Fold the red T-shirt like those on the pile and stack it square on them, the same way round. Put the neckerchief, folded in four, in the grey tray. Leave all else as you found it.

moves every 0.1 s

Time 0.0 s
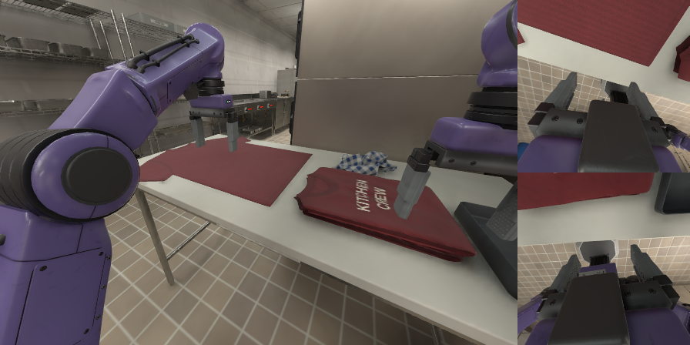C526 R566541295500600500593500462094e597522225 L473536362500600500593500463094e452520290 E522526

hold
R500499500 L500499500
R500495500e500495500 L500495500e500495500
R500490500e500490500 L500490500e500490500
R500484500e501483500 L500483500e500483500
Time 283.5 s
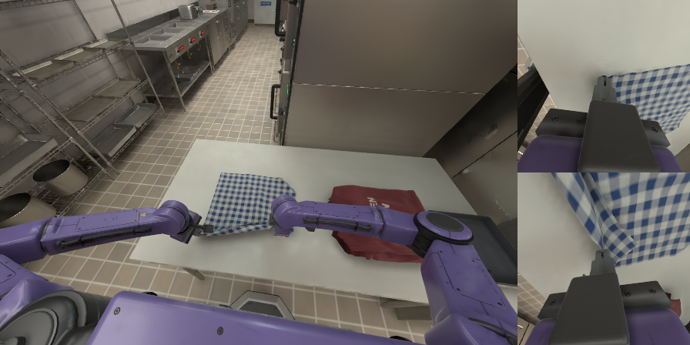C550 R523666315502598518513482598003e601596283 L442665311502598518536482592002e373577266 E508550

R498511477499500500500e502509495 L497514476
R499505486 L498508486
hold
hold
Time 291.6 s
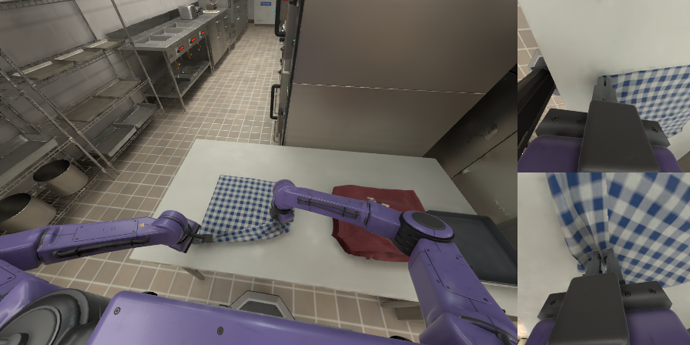C550 R524671325500600500463500593015e596600286 L442667306502598518536483592002e372578264 E508550

hold
R501503501500500500497
hold
R501502500500500500497
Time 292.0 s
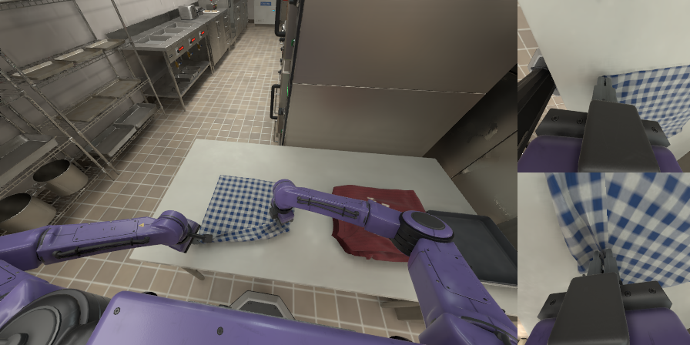C550 R524671326500600500463500593009e595599286 L442667306502598518536483592002e372578264 E508550

hold
R501502500500500500497
hold
hold
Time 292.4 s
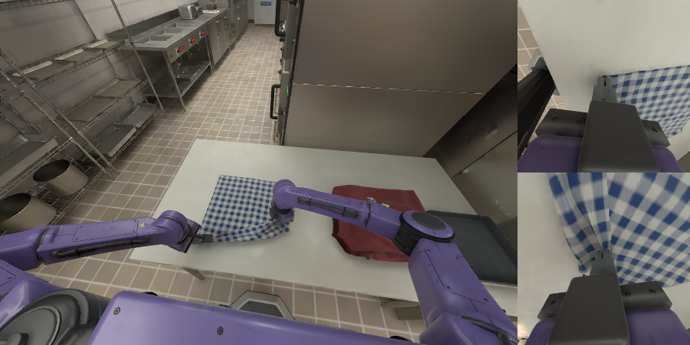C550 R524671325500600500463500593002e596599286 L442667306502598518536483592002e372578264 E508550

R500494499501502500508 L500495502499500500500
R500485498502505500500 L500489503498500500500
R500477497502506500500 L500485505
R501474495502507500500e507487501 L500484505497500500500
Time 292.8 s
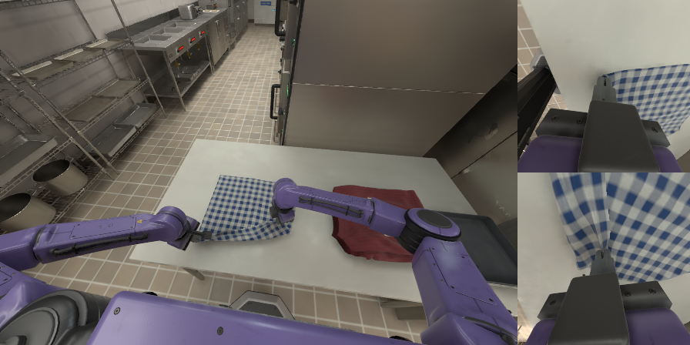C550 R524667325500600502467498594003e597597286 L442664306502599516536484592002e372577263 E508550

R501473495502507500500e506488501 L500484505
R501475496501506500500e506490500 L500485504497500500500
R500482498501504500500e503491501 L500489503
hold
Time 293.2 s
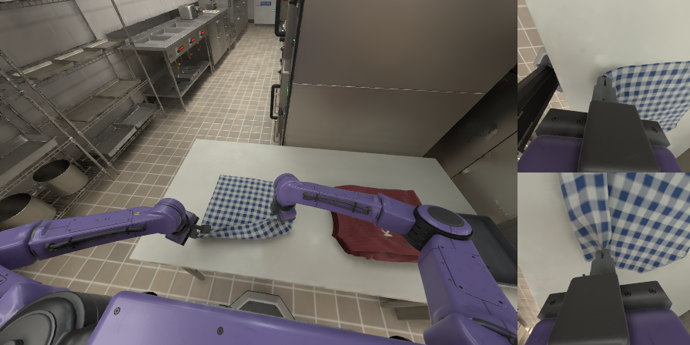C550 R524659323500600504474497597003e599593286 L442659308502599513536487592002e371577263 E508550

hold
hold
hold
R501490499501503500500 L500490505
R501479499502505500500 L499479510
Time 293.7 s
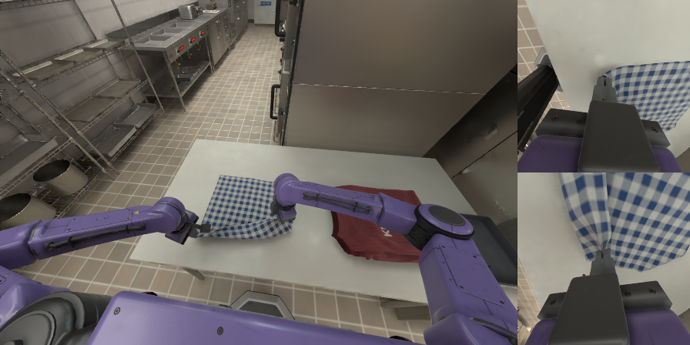C550 R524657323500600504476496597003e599593286 L442658309502599513536487592002e371577263 E508550

R502464498504509500500e508480501 L497464518
R503456498504511500500e509475501 L496455523
R503451499505513500500e508472501 L497450527
R503451500505513500500e507469501 L498450529501500500500
